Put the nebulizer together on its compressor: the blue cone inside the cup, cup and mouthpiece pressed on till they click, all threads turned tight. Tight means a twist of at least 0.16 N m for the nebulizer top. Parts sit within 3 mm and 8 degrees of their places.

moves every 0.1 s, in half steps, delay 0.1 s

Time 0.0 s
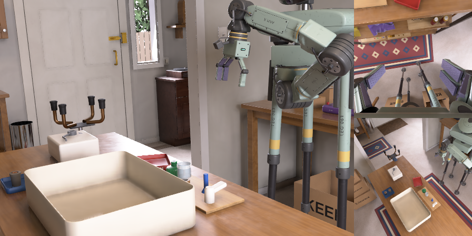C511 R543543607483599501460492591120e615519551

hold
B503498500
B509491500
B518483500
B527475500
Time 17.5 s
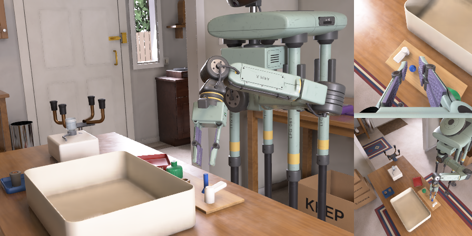C511 R513581509483586453406500534027e608553557

R500534500
R500518500
hold
hold
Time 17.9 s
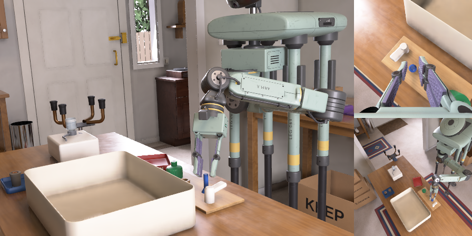C511 R513586509483586453406500534027e609557557

hold
R500500500500500500482
hold
hold
hold
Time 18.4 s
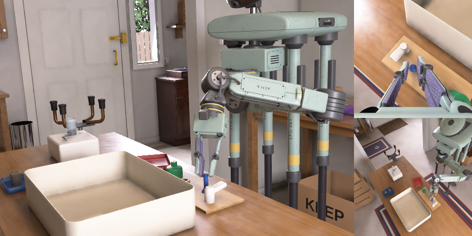C511 R513586509483586453406500534012e609557557

hold
hold
hold
hold
R500472500
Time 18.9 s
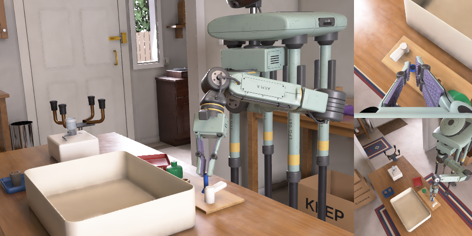C511 R513586509483586453406500534011e609557557

R495442504
R475432524500508500500
R453438548501516498500
R436452568501520498500
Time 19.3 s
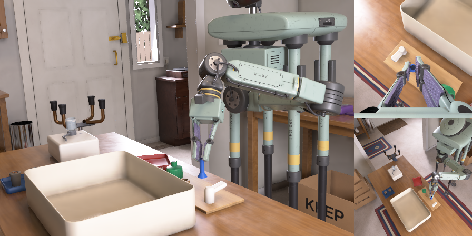C511 R509575513481586453407500538011e607551556

R428468575500522500500
R424476579500524500500
R424476579502524501500
R427476577502524501500
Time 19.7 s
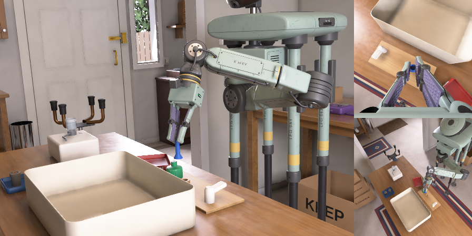C511 R493567530474587457415501553011e596544551

R424476579499526502500
R425476578499524502500e430480479
R426476579502524501500
R427476577502524501500
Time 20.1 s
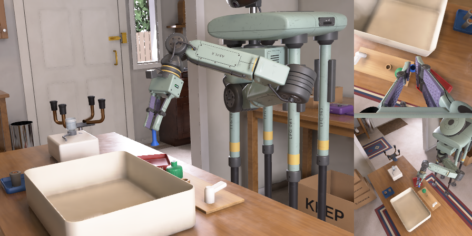C511 R477562547466586463426500568011e582538547

R424476579502526501500
R425476578500524500500
R427476577500524500500
R426476579500524500500
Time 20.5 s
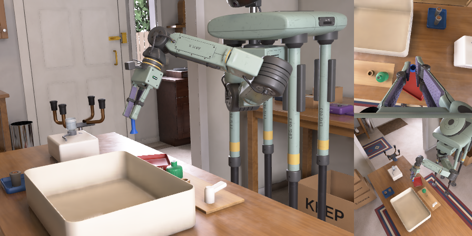C511 R460556565460587470440500580011e564532545

R425476580501524503500e412484508
R425480580501524503500
R425482580502526501500
R425486580500526500500
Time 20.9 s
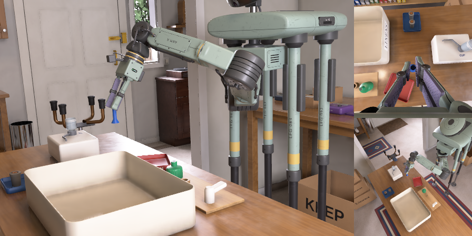C511 R444551583455587478456500590011e545527547

R426490579499524502500
R422490581501524503500
R425494578502524501500
R428496575500524500500e412518534
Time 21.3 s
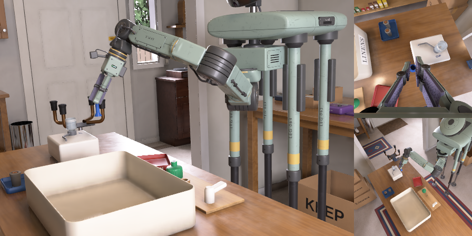C511 R427549601452587487474500596011e526523554

R432498573499522502500e412534534
R443502561501518503500e433524531
R456502548501514503500e454510528
R471500531501510503500
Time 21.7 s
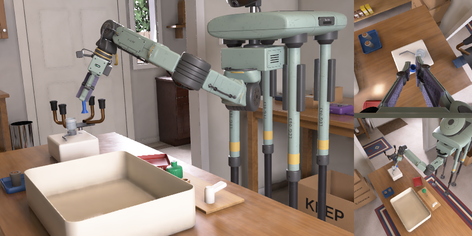C511 R412549617450587495490500600011e506527563

R482502517500506500500
hold
R499498502
hold
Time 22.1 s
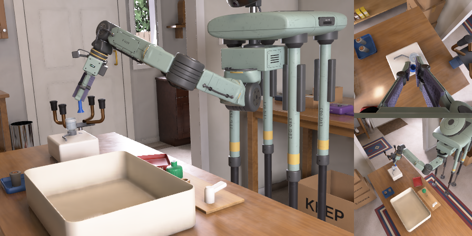C511 R410549619450587496493500600011e504528565

R500500500
hold
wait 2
R478504500
R457508501
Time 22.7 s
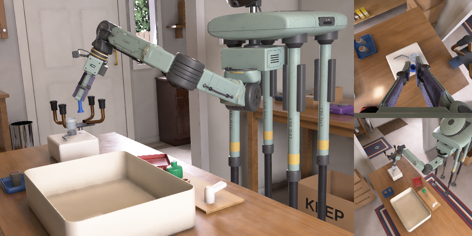C511 R409549619450587496493500600011e504528565

R454516502
R461522501
R478528500
R493532500501500503500
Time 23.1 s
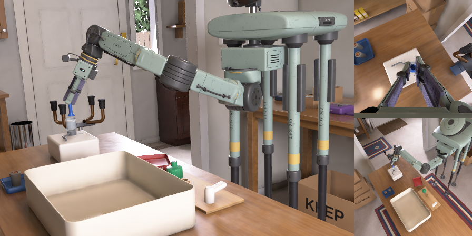C511 R400553619450587497493500600011e498529569

R500534500
R502534501
R500532500
R500526500
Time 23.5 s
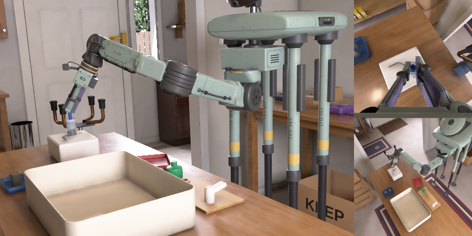C511 R400561619449586497493500600011e498533567

R500514500
hold
hold
R502500501500500500516
hold
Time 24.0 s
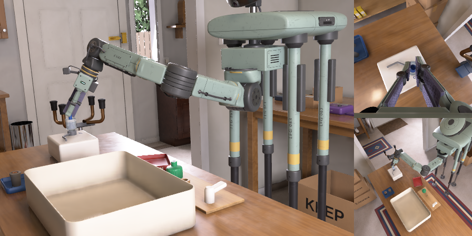C511 R400563619449586497493500600011e499534566

R500500500
hold
hold
hold
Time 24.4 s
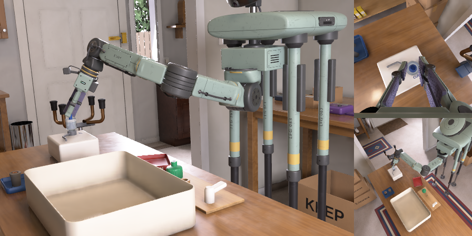C511 R400563619449586497493500600028e499534566

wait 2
R507476500
R519454496501498498534
R544454476503492495500
R563468453504484493500
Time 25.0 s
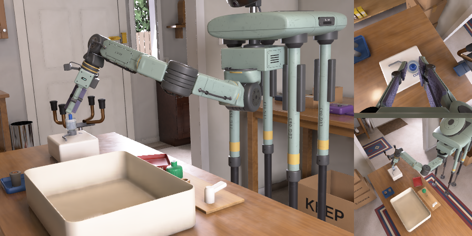C511 R402558619450586497492499600028e500532566

R573486437505480492500
R576500432508478488500e557504458
R578506429508476488500e559510459
R578508429506476487500
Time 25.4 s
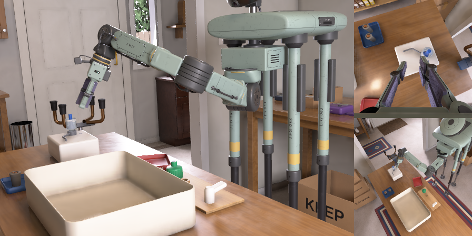C511 R417554607456589494478496598035e511530558

R578508429506476487500
R577508431508476488500
R579508427509474486500
R579508427509474486500
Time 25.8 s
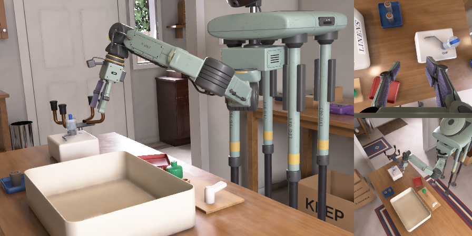C511 R434556592464593491461493592062e526531550

R578508429508476488500
R578508429508476488500e582490486
R578506429506476487500e584484491
R577506431506476487500e574492495
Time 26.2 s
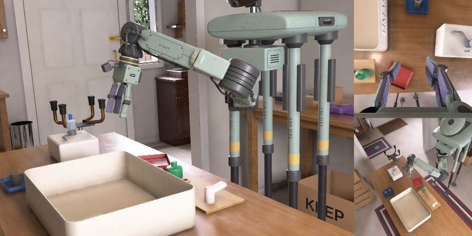C511 R451557576474596492444492582062e544532546

R580506430508476488500e573500497
R577508431508476488500e579484505
R577512431507476488500e576482510
R576520432508476488500
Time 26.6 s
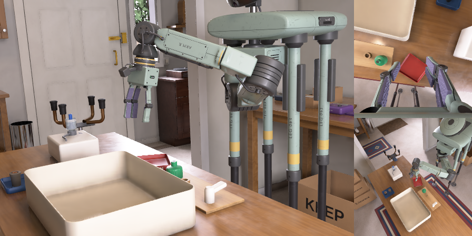C511 R468559561483598493429493570062e561530545

R571534436509474486500
R566548440509474486500
R558560449506476487500e550498511
R547562459505480489500e540492511
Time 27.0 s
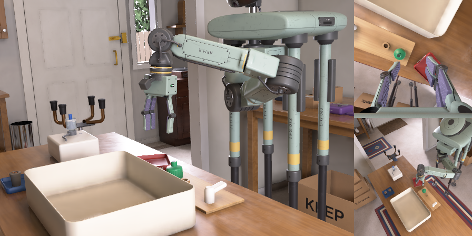C511 R484566546494600497417496555062e575532546

R532548473504484493500
R518532483502490497500
R507514493499496497500
hold
